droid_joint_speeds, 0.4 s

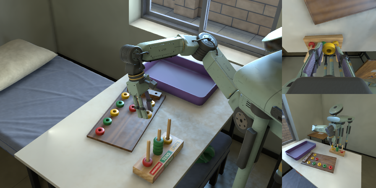R joints 7 112 -78 98 -48 103 -102, 485 322 189, -30 -12 -95, 36 -93 0, 39. Torso joints 577. Base. Camera -376 884 1065, 67 -42 -61, -51 -86 2

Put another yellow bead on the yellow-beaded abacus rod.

[0.36, 0.06, 0.29, 0.55, 0.26, -0.07, 0.18, 1.00, 0.002, 0.000, 0.000, 0.000]
